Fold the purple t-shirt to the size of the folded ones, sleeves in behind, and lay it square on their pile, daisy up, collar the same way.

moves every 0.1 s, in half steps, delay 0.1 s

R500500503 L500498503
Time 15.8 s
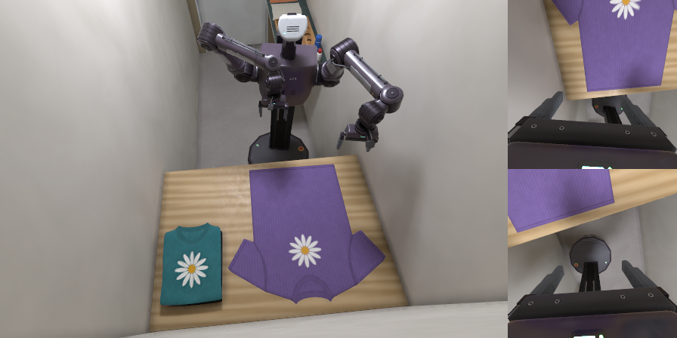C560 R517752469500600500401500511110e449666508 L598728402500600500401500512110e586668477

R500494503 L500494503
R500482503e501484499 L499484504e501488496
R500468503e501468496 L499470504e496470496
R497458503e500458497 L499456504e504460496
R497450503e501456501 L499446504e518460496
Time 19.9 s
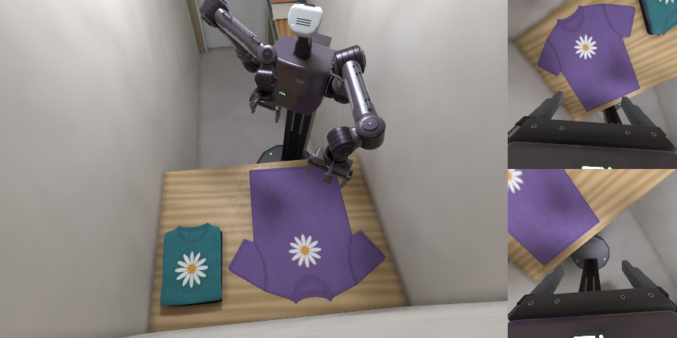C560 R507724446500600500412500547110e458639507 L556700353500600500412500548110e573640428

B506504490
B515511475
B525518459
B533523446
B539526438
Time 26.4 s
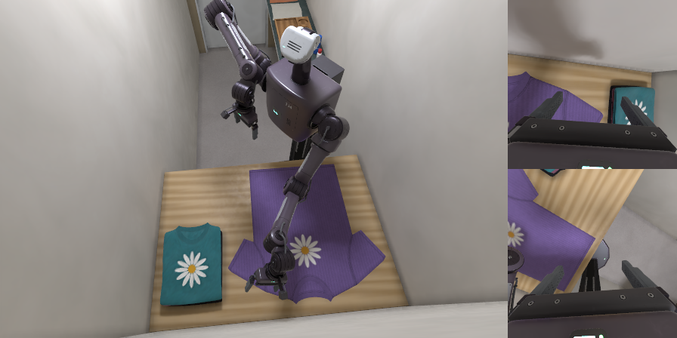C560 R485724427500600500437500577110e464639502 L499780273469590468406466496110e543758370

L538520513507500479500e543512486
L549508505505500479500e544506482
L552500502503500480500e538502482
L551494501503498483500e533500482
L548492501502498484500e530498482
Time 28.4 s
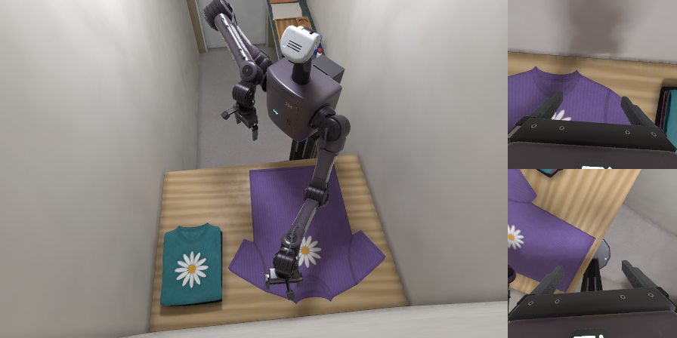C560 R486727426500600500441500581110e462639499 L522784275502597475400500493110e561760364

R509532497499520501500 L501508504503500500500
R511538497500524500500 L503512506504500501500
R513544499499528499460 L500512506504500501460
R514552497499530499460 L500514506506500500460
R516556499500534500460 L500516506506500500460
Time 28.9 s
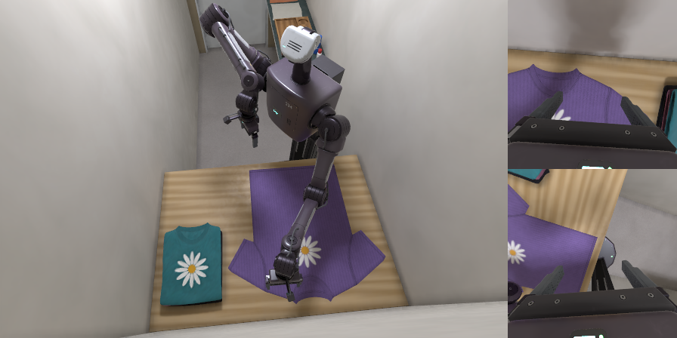C560 R489738425500600500461500592110e458643491 L522787275502598479400500493110e560760364

R516560499499536501500 L500518506506500500500
R518562499499534501500e491520450 L500518506507500502500
R520564500500534500460e491522448 L501518504507500502460
R518564502500536500467e488528445 L501516504506500500464
R517560503499536499500e489530449 L500516506506500500500
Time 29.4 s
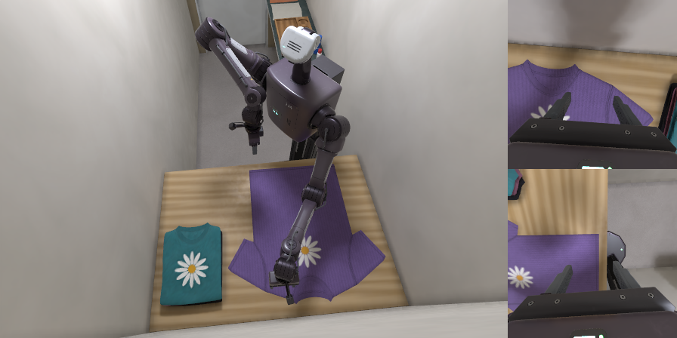C560 R494755424500600501493499600061e455649476 L522793276501599486400500493064e558759364

R515556504497536500500 L500516506504500501500
R513548504499536501500 L501512504503500500500
R511540506500534500500 L501510504503500500500
R513536504500534500500 L500510503503500500500
R513536504500536500500 L500510503503500500500
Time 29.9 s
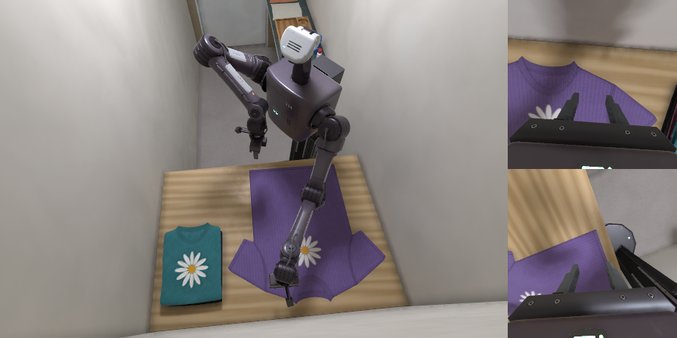C560 R497769424500600500527500596050e453657465 L522797276501599490400500493050e557759364

R510538504500536500500 L500510503503500500500
R510538504497536500500 L501508504
R513538504497536500500 L500508506503500500500
R514538506500534500500 L500510506
R513540504500534500500 L500510503503500500500
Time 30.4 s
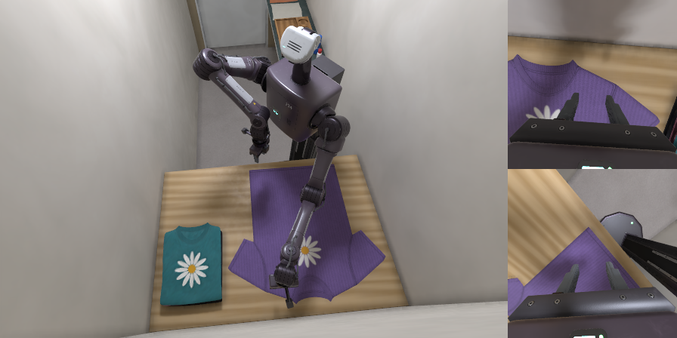C560 R501780424500600500559500581050e452666457 L521801276501600492400500493050e556758363

R513540504500536500500 L500512503504500501500
R513540504500536500500e503532472 L500510503
R511540506499536501500 L501510504503500500500
R514540506499534501500 L501510504
R514540506500534500500 L501510504503500500500
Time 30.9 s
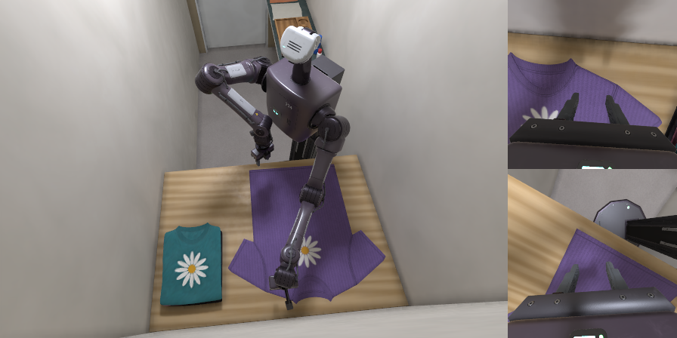C560 R504792425500600500583500556050e453676448 L521805276500600496400500493050e556758363

R514540506499536499500 L500510506
R513542507499534499500 L499510504501500501500
R513538507500530500500 L500510503503500500500
R511534506500528500500 L500508503503500500500
R510530504499526501500 L501506504
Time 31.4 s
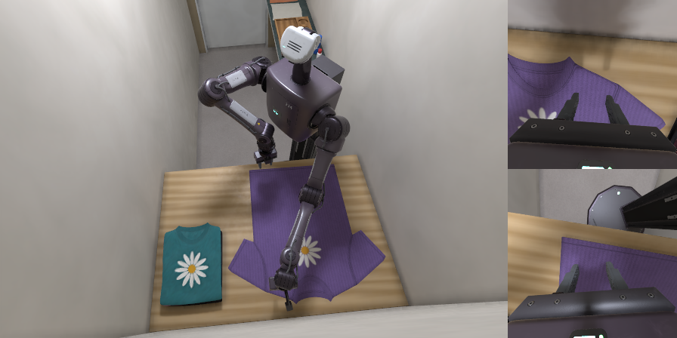C560 R508803426500600500596500527050e454687443 L521808276500600498400500493050e555757362

R508526506499522501500 L501506504501500501500
R507520507500516500500 L501506504
R506516506500514500500
R506512503500510500500 L501502504501500499500
R503508503500506500500
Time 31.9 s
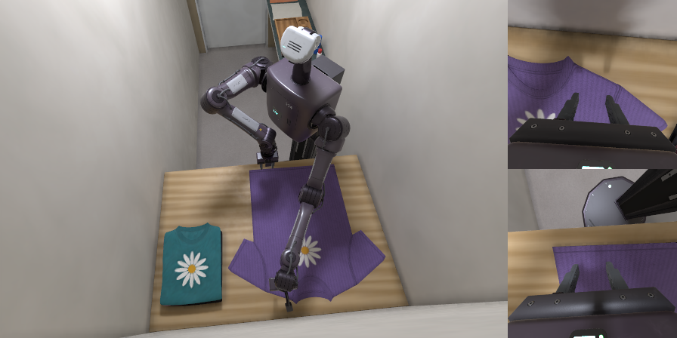C560 R510810427500600500600500510050e455693441 L521810277500600500400500493050e554756362

R503504503500504500500 L500498503
hold
R500498503
hold
hold
hold
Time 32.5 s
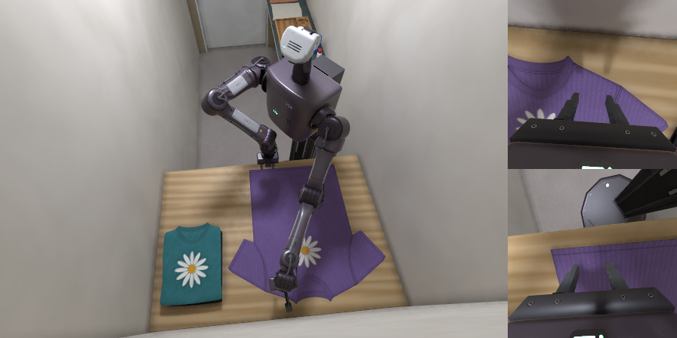C560 R510811427500600500600500507050e455694441 L521810277500600500400500492050e554756362

R501498504 L501496504
L501494507
hold
hold
hold
R500510503 L501508501
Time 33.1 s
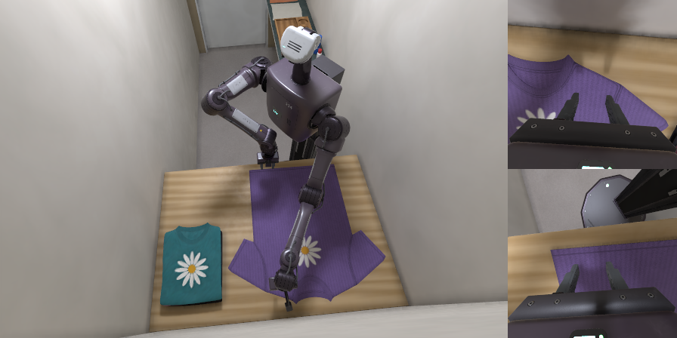C560 R510810427500600500600500507050e455694441 L521810277500600500400500492050e555757362

R501520504 L503518503
R503530503 L501528504
R503536500e500532497 L501534504
R501538501e490548504 L501536504
R503536503e491546506 L501536504
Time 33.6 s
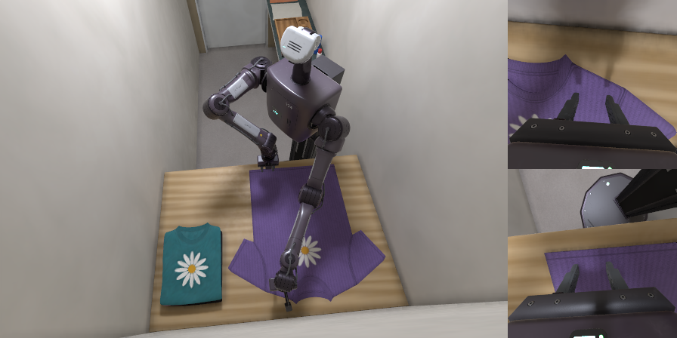C560 R510819427500600501600500507050e455702440 L522819277500600500400500492050e554756362

R503532503e496532501 L501530504
R503524503e496530504 L501520504
R500512503e494518506 L501508504
R500502503 L501500504
hold
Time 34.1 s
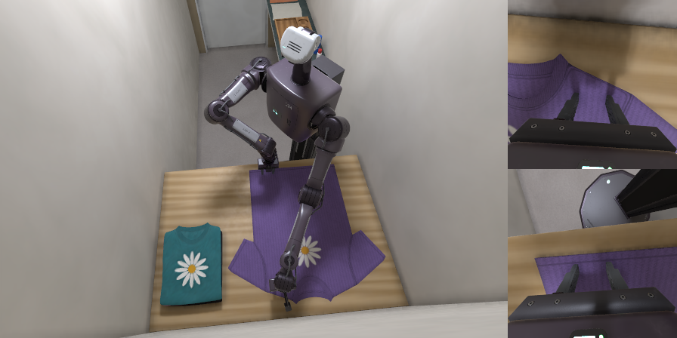C560 R511824427500600500600500507050e454709441 L522824277500600500400500492050e554756362

hold
R500502503 L500500503
R501506501 L500504503
R501508501 L500506503
R500508503e491516508 L500504503
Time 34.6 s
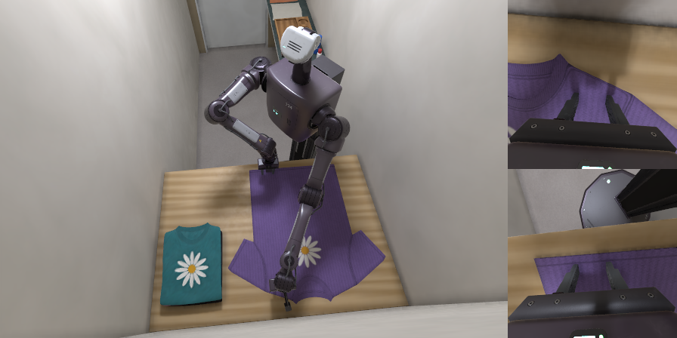C560 R511825427500600500600500507050e454709441 L522825277500600500400500492050e554756362

L500504503
hold
R500508503500500500500
hold
R500508503500500500495 L501504504500500500495
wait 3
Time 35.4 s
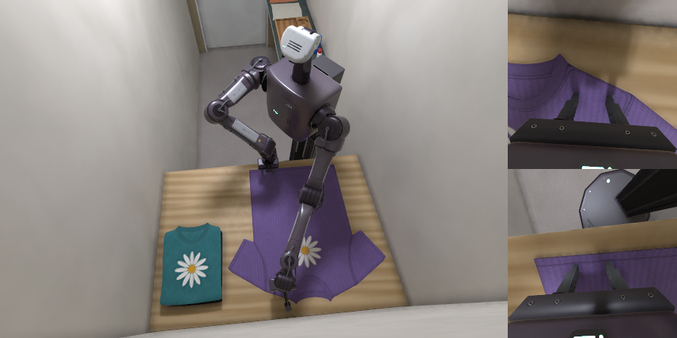C560 R511825427500600500600500507050e453711442 L522825277500600500400500492050e554756361

hold
hold
R500508503500500500494 L500504503500500500495
hold
R500506503 L501504504500500500497
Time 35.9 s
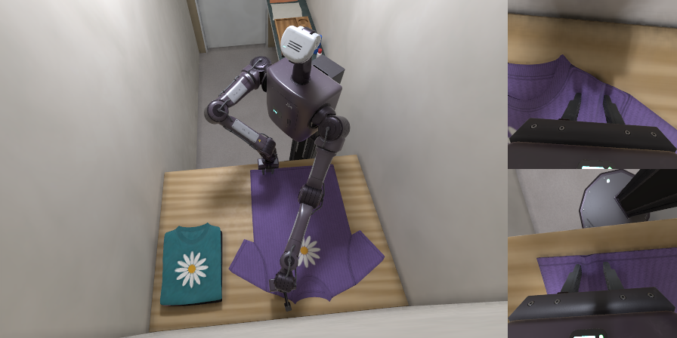C560 R511825427500600500600500508040e453711442 L522825277500600500400500492041e554756361

R500506503500500500495 L501504504500500500494
hold
R500506503500500500495 L501502504500500500495
hold
R499506501500500500497
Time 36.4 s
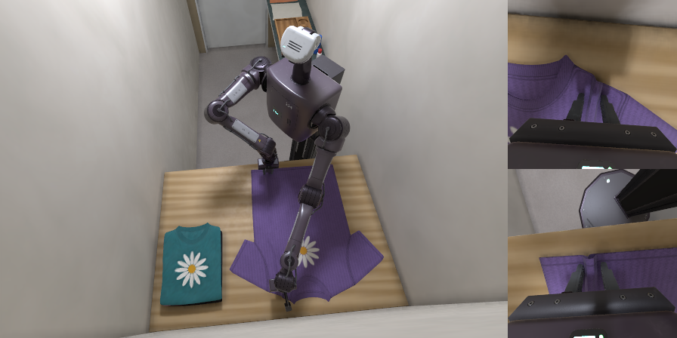C560 R511825427500600500600500508031e453711442 L522825277500600500400500492030e554756361

hold
R500506503500500500497 L499504504500500500495
hold
R500506503500500500497
hold
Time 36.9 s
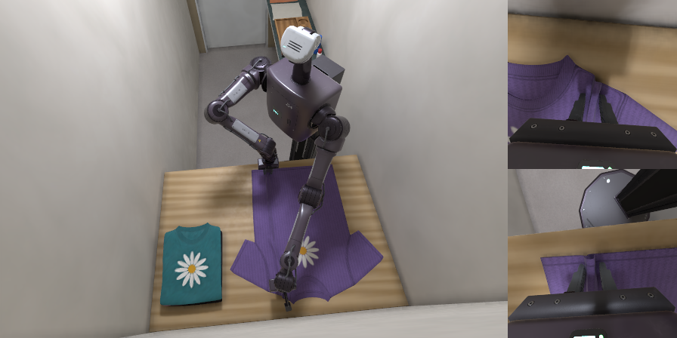C560 R511825427500600500600500508023e453711442 L522825277500600500400500492025e554756361

hold
L501502504
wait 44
R497506503500502500497 L501504504500500500495
hold
hold
hold
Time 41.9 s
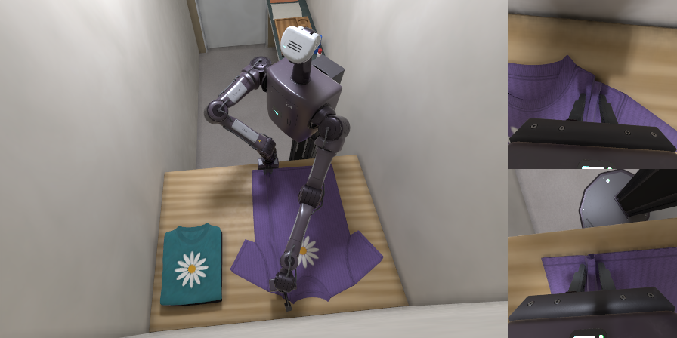C560 R511825427500600500600500507023e453711442 L522825277500600500400500492025e554756361

hold
R500506503
R500506503500500500494 L499502504500500500494
hold
R500506503500500500492 L501504504500500500493
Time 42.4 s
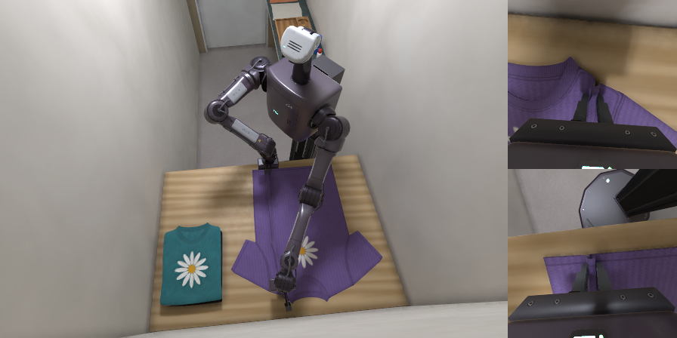C560 R511825427500600500600500507015e453711442 L522825277500600500400500492015e554756361

R500506503500500500492 L501504504500500500493
L500504506500500500495
hold
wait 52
R500504503 L501500504
R500494503e500492500 L501492504e499482496
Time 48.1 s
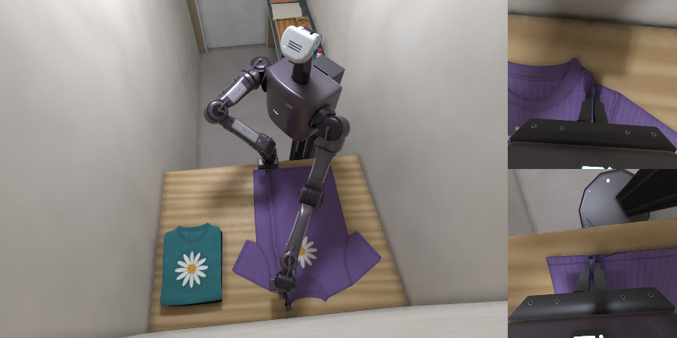C560 R511825427500600500600500507006e453711442 L522825277500600500400500492003e554756362

R500480503e501478499 L500478503e499468496
R501466504500500500495e500466500 L500462503e499458496
R501454504e499458501 L501450504e497456497
R500450503e499456501 L500446506e497454497
R500454503e499456501 L500452506e499454496
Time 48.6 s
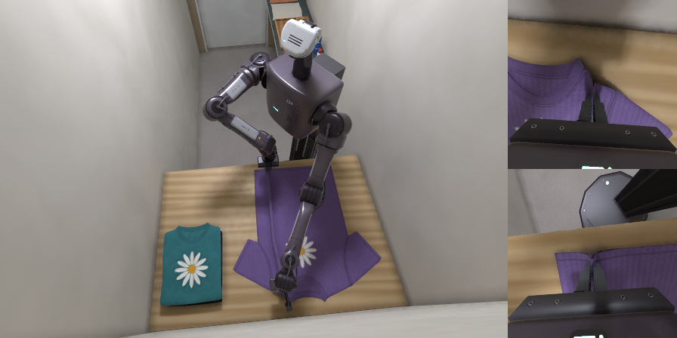C560 R511816427500600500600500507003e453701442 L522816277500600500400500492003e554747362

R500458503e500460500 L500456503e497454494
R500464503e500464500 L501462501e497454494
R500462503e500464500 L500460503e497454494
R500460503e500460500 L501456504e497454494
R500458503e500460500 L501456504e497454494
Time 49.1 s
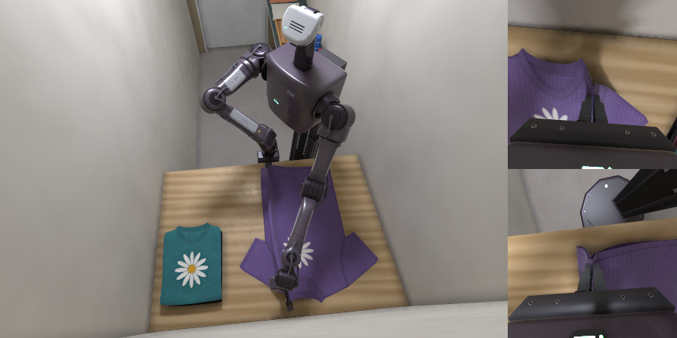C560 R511805427500600500600500507003e453690442 L522805277500600500400500492003e554736362

R501460504e500462500 L501458504e497454494
R500462503e500462500 L500460503e497454494
R500464503e501462499 L500462503e497454494
R500462503e500462500 L501460504e497454494
R500460503e500462500 L501456504e497454494
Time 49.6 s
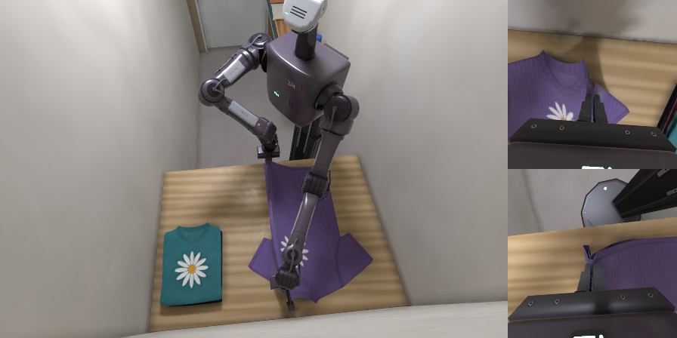C560 R511794427500600500600500507003e453679442 L522794277500600500400500492003e554725362

R500460503e500462500 L501458504e497454494
R500466503e501466499 L501464504e496452493
R501478504e503474500 L500476503e494456491
Le496474493
R500498503
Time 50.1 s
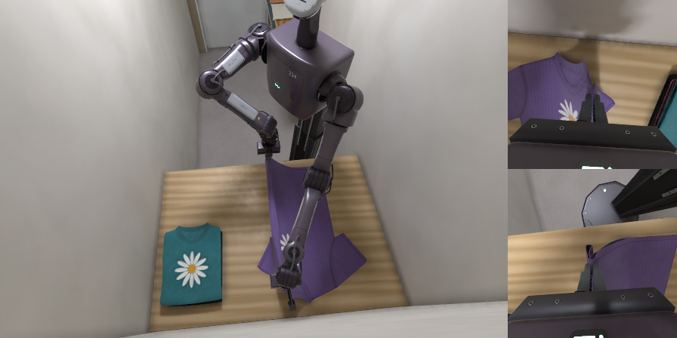C560 R511786427500600500600500507003e454671442 L522786277500600500400500492003e554716362

hold
hold
L501494504
hold
hold
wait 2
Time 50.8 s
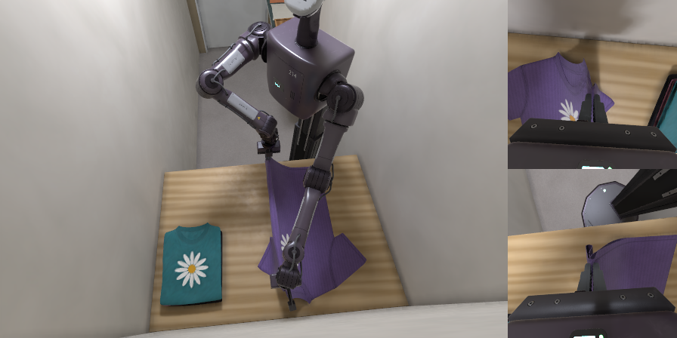C560 R511786427500600500600500507003e453671442 L522786277500600500400500492003e554716362

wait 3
R500492503499500501500 L501490504499500501500
R497486503500500503500 L500484506
R493482504500498503500 L497480506500500503500
R491476506499498504500 L497474506499498504500
R486468505500498506500 L496466507500498506500
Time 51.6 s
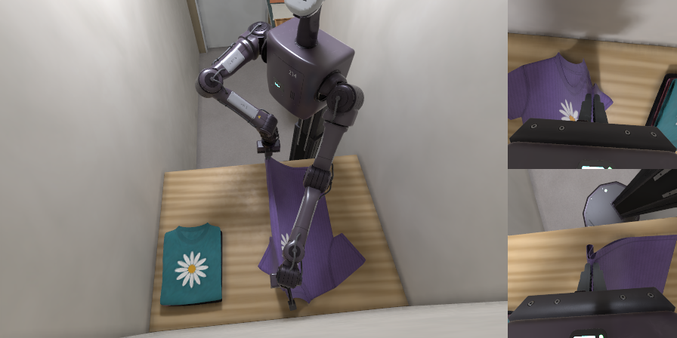C560 R509783427498600500600502508003e453668442 L521783278498600500400498492003e554718363

R482464507501498507500 L494462508500498506500
R474460508500496508500 L494456508498496507500
R470454507498496510500 L493452510498496510500
R463450508498496510500 L490448513498496510500
R459446509500494511500 L488444514498494510500
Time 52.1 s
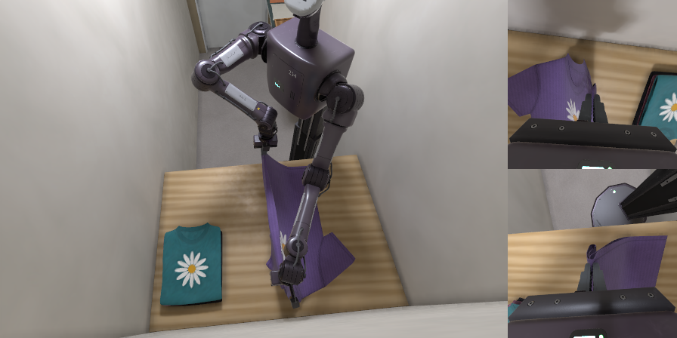C560 R503772428491600499599509511003e451658444 L519772279491600499401491489003e553720367

R452442511498494513500 L487440513498492513500
R450440509498494513500 L487440513498492513500
R448442509500492514500 L487440515498492513500
R446442508498492516500 L487440515497492514500
R443444508497492514500 L486442517497492514500
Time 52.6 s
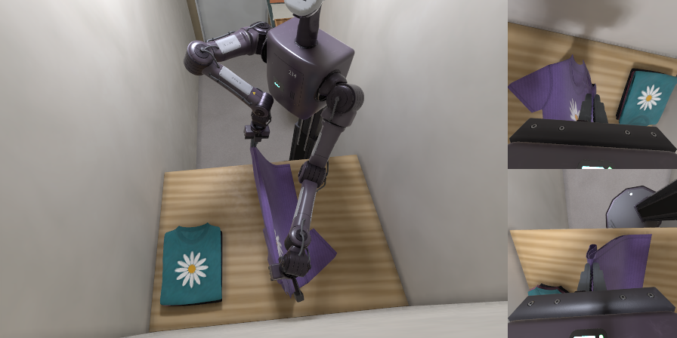C560 R489756430479598497596521517003e447643452 L516756282480598496404479482003e550722371

R442448509497490514500 L487446518497492514500
R439450509497490514500e491450545 L487448518497492514500
R439450509497490514500 L487450518497490514500
R439452506497490514500 L486450520497490514500
R438452505497490514500 L486450520496490513500
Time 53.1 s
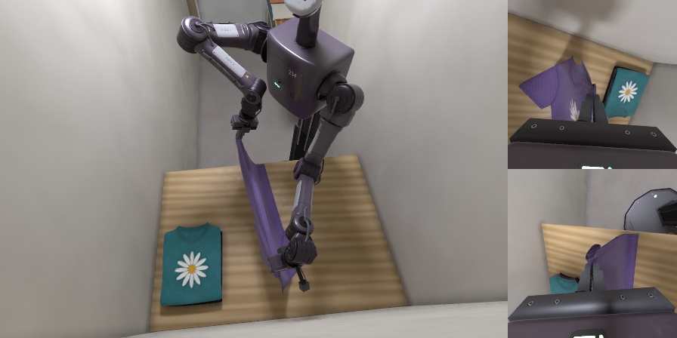C560 R472742431468594491591534525003e444630465 L512742286467594491409466475003e546722375

R436452506497490514500 L487450521496490513500e479498515
R436452506494490514500 L487452521496490513500
R438454505494490514500 L487452521496490513500
R436454503496490513500 L486452522496490513500
R438452502496490513500 L487452521496490513500
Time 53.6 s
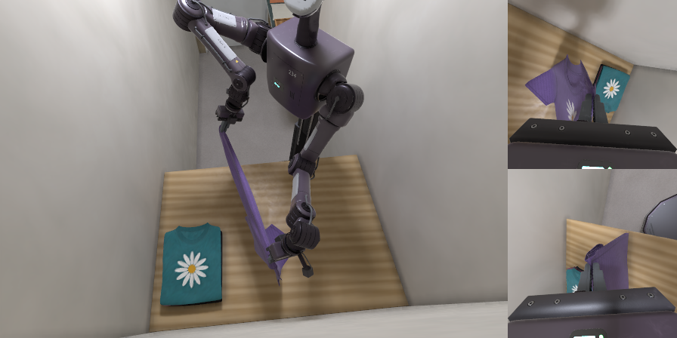C560 R454729431457589484583546532003e441623484 L508729291457589483417454468003e541723380

R438452502496490513500 L486452522496490510500
R438454502494490511500e499494579 L486452522496490510500
R438452502496490510500 L486452522494490511500
R438452502496490510500 L487452524494490511500
R439452501494490511500 L485452525496490510500
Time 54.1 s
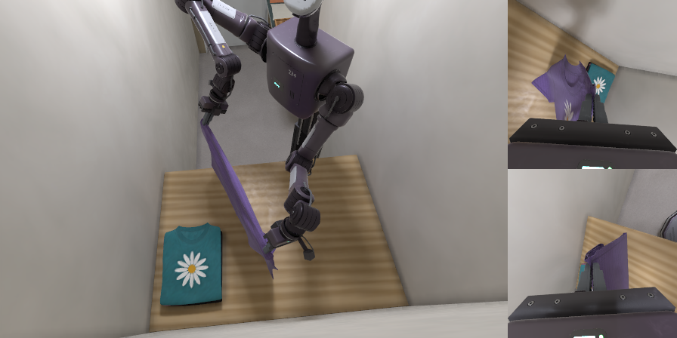C560 R436716431451584475575555537003e440622507 L503716297451583475425445463003e539723383

R439452501494490511500 L485452525496490510500
R438452499496490510500 L487452524496490510500
R439452498496490510500e498536555 L487454524496490510500
R441454496496490510500e496540551 L485454525494488508500
R442456498494490508500e502532542 L485456525494490508500
